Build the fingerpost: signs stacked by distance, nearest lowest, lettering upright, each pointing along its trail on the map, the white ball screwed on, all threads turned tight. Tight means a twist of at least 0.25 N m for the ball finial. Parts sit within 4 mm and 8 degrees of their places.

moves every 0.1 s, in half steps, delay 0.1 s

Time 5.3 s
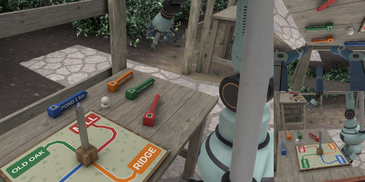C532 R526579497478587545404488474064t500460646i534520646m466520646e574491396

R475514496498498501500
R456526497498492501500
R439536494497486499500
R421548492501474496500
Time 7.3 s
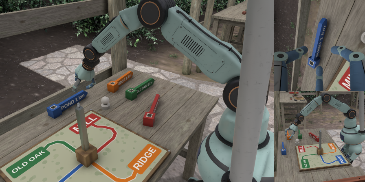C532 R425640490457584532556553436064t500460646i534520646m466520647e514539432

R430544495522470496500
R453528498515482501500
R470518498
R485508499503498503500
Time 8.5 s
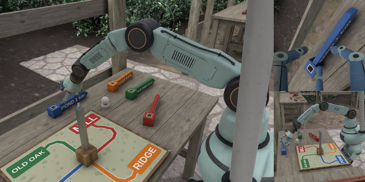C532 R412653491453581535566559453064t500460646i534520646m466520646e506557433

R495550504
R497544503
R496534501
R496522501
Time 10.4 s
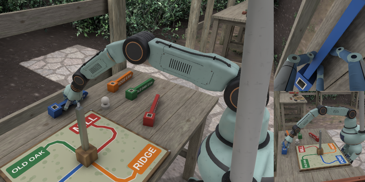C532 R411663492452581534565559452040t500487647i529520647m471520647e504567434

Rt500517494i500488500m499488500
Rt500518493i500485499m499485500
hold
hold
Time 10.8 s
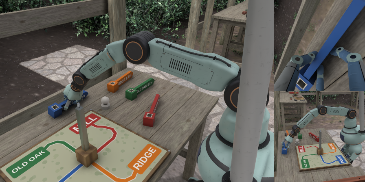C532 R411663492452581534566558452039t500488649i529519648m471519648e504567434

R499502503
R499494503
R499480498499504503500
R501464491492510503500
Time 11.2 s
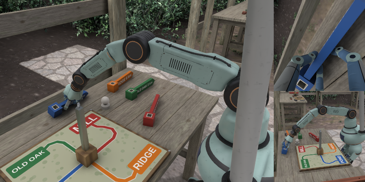C532 R411662492452581534565558452038t500489649i530518648m470518648e505565434

R505446479485520505500
R510428469476530509500
R514420455464542511500
R518414443456554514500
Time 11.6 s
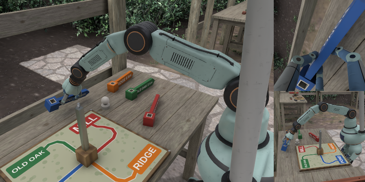C532 R412650486454583530552553433038t500489649i530518648m470518649e508551431

R520414431454562514500
R522414424452566515500
R522420424455568516500
R521422422457568516500
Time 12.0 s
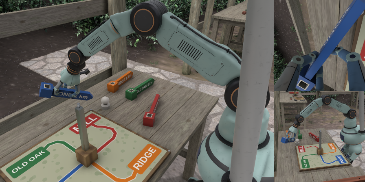C532 R417631471455587523506528404038t500489649i530518648m470518649e514532423

R524424419459568515500
R525426417457568516500
R526428414456568514500
R526430414455568512500
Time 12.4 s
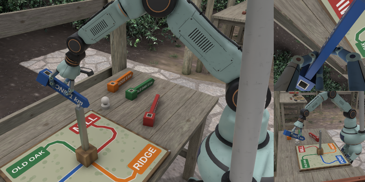C532 R422615453455587518455495411038t500489649i530518648m470518649e523518414

R527432410455568512500
R526436408457566509500
R528438405455568505500
R528444407456566501500
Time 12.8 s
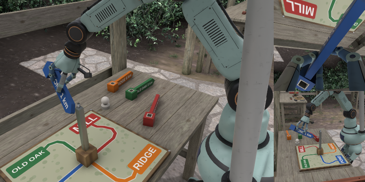C532 R428601433455589513420467451038t500489649i530518648m470518649e533507405

R527448403456568495500
R527452403457566486500
R526456399457566475500
R524464400460566465500
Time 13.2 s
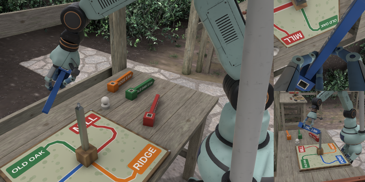C532 R434590411465594504407465508038t500489649i530518648m470518649e537503400

R522476396467562456500
R520488401476552451500
R516496414483540453500
R512504428489528457500
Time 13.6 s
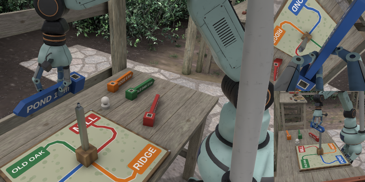C532 R440585389496600492415501553038t500489649i530518648m470518649e526510394

R508508452494514470500
R504508471496504482500
R503504486
R502502495499500498500
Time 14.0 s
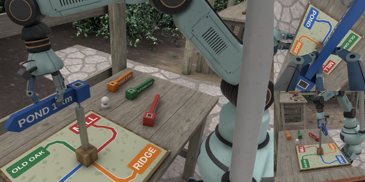C532 R442587380515598488423519561038t500489649i530518648m470518649e519516392

hold
hold
R496502501
R494508502
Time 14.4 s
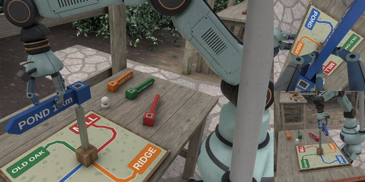C532 R442587380515598487423519561038t500489649i530518648m470518649e519517392

R494514502503500501500
R494518500503500503500
R496520499
R496522501
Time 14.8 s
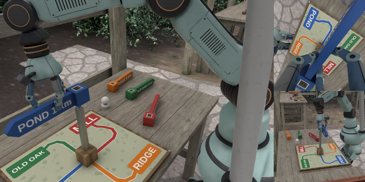C532 R441590380514598489423518561038t500489649i530518648m470518649e518518391

R499524503
R501524502
R500522500
R500522500
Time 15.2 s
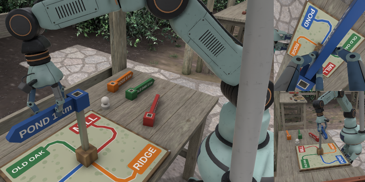C532 R440596380514598489423518561038t500489649i530518648m470518649e517519392

R500516500
R503512501i498500498m500499497
R503506501500502500500i497500497m499500497
Ri498500497m497500497
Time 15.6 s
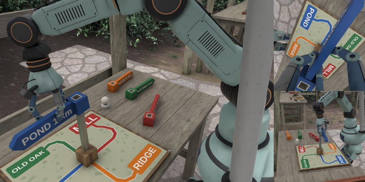C532 R440599380513598489423518561038t500491648i530520647m470520648e517519391

Ri497493497m498493497
Ri497487497m500488497
Ri496483498m502483498
R501494502
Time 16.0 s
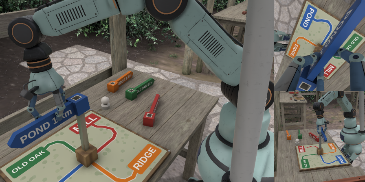C532 R440599380513598489423517562039t500493647i530522645m469521645e517519391

R501488502
R501478502i499497501m503497501
R501472502i499496501m504495501
R500468500i498494501m506493501
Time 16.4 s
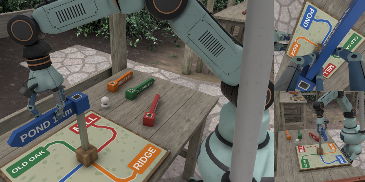C532 R440596380513598489423517561039t500491648i530520647m469521647e517518392

R500466500i497488500m506487500
R500468500i496484499m507483498
R500470500i495482497m508480495
R500478500
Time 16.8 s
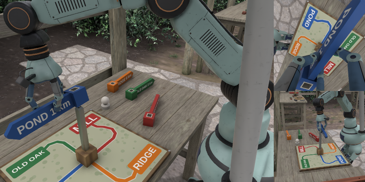C532 R440589380513598489423517562038t500491648i530519649m470520649e518517391

R500486500
R500492500
hold
hold
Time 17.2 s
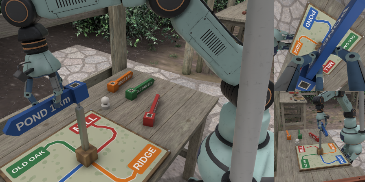C532 R440587380513598489423517562037t500489649i530517648m470517648e518517391

hold
R500502500501500504500
R502504499502500506500
R502504499503500509500
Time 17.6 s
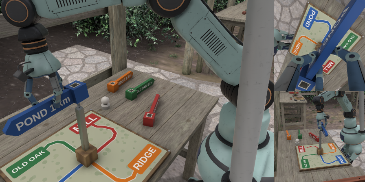C532 R440587380512599489423516562037t500489649i530517648m470517648e520516391

R502508499505500513500
R504510499505500515500
R504514499504500511500
R502516499503500508500
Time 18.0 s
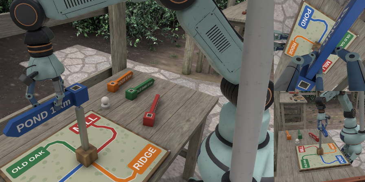C532 R440589380502600493422506562037t500489649i530517648m470517648e525512391

R500520500501500504500
R500522500
R500522500
R500520500
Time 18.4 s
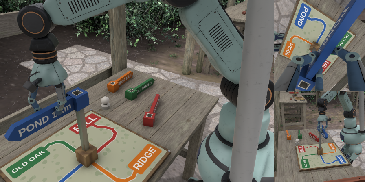C532 R440594380500600494422504562037t500488649i530517648m470517648e524512391

R500518500
R500514500
R500508500
R500504500
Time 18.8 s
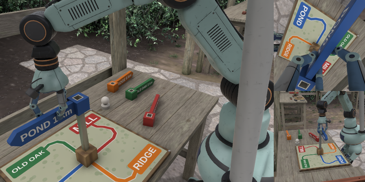C532 R440598380500600494422504562037t500488649i530517648m470517648e524512391

hold
hold
hold
R502504499
R502514499
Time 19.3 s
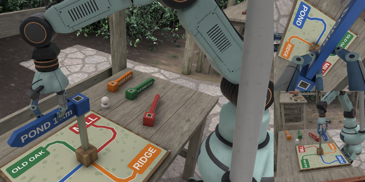C532 R440598380500600494422504562037t500488649i530517648m470517648e524512391

R500530500
R500548500
R500562500
R500570500
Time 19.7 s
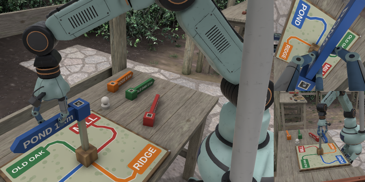C532 R440607380500600494422504562037t500488649i530516648m470517648e521515391

R502576499
R500576500
R501574502
R503572501
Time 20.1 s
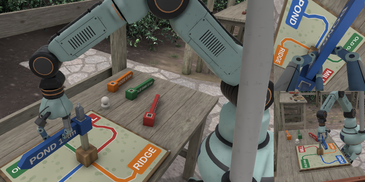C532 R440624380500600494422504562037t500488649i530516648m470517648e515520391

R502572499
R502566499
R502556499i498502497m500500497
R500540500i500504497m498501497
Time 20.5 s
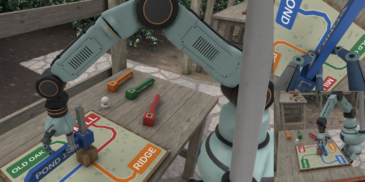C532 R440639380500600494422504562037t500488649i530516648m471517648e510527391

R500522500i501504497m497500497
R501512502i500496497m500495497
Ri500487498m502489499
Ri497483499m504484500
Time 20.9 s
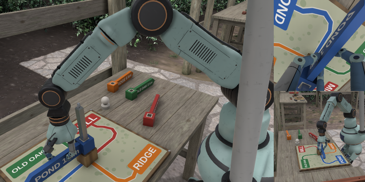C532 R440644380500600494422504562039t500495647i530525645m469522645e509529391

hold
hold
Rt500499498i506503500m495503500
Rt500491498i510507499m490506499
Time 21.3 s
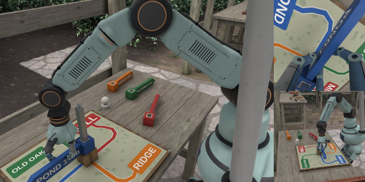C532 R440644380500600494422504562038t500491648i530520646m470519647e509529391

Rt500491498i509508498m491506498
Rt500491498i508507498m491506498
Rt500487500i500501500
Rt500483502i497498501m495501501
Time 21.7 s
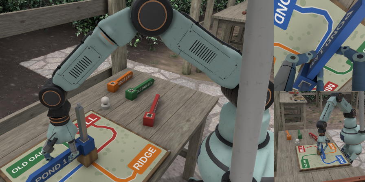C532 R440644380500600494422504562059t500481646i540528645m463525645e509529391

Rt500480502i495496501m498498502
Rt500483502m501494503
Rm505491503
R502502499m506489501
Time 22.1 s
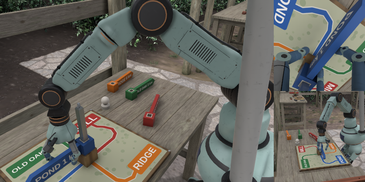C532 R440644380500600494421504562070t500460648i536525646m462524647e509529391

Rm508491500
Rm507495497
Rm502502497
Rm496509497
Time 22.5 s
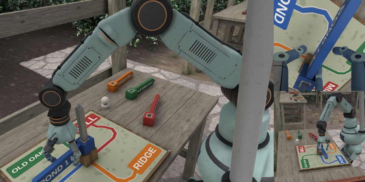C532 R440644380500600494422504562065t500457648i535524646m469517647e509529391

R500498500t500503498i499496501m495503500
R496494501
R495490504
R495480504
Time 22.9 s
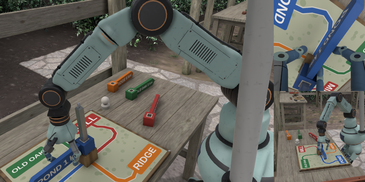C532 R440643380500600494422504562065t500460647i535521647m465521646e509528391

R495470504i500499500
R490458508501504502500
R480448516501510504500
R469444532501520508500
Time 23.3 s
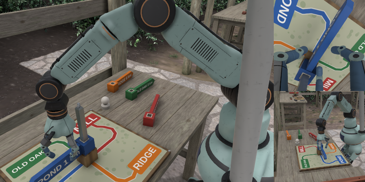C532 R438636382499600494423503564065t500460646i535520647m465520647e512525392

R463446550500530513500
R464448572500542519500
R472456589499552522500
R488464604496560525500
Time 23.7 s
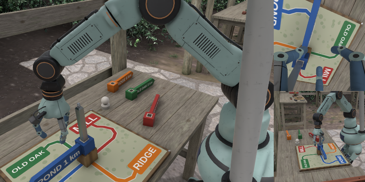C532 R430624395486599496442495582065t500460646i535520647m465520647e516520398

R506474611495564527500
R525486612494564525500
R539494614493566522500
R546502609493564515500
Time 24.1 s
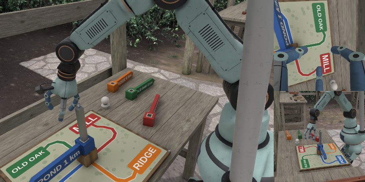C532 R433619419467594503489493599065t500460646i535520647m465520647e526512406

R551508607490562512500
R556512603489560510500
R561514606488560508500
R562518601487558507500
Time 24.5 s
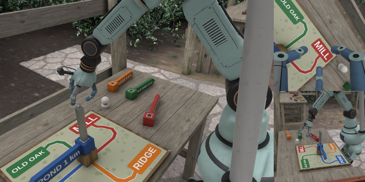C532 R444621443462592513536502593065t500460646i535520647m465520647e533509413

R566520600487558507500
R569520598487558507500
R569522598486558507500
R571524596487558507500
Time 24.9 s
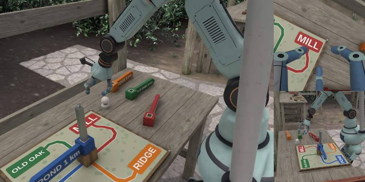C532 R459625465464591519572514568065t500460646i535520647m465520647e537510420

R572524595488560508500
R574526594488560508500
R573528591486556509500
R575528592484556510500
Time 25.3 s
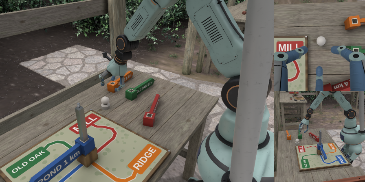C532 R475631486467591525593525528065t500460646i535520647m465520647e540512429

R577528591484558508500
R579532591482560509500
R576532587483558511500
R575532586483554511500
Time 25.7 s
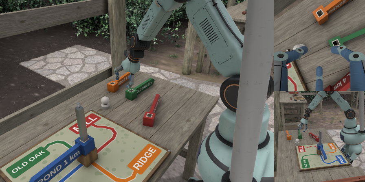C532 R492637506472592526592534481065t500460646i535520647m465520647e544518441

R577534583480552509500
R568532571484542508500
R556528556489532506500
R539520537493522505500
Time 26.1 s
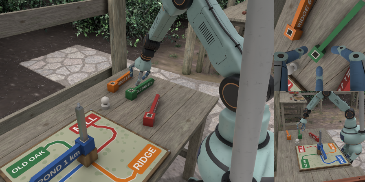C532 R508644523474594523577535446065t500460646i535520647m465520647e549525452

R523512524496512501500
R511506513498504501500
R503502503
hold
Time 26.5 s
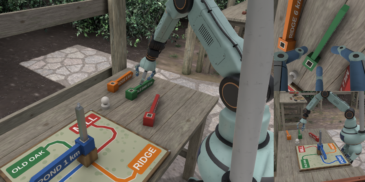C532 R513647528474594522572534439065t500460646i535520647m465520647e550527455

hold
R497506503
R496516506
R494530506
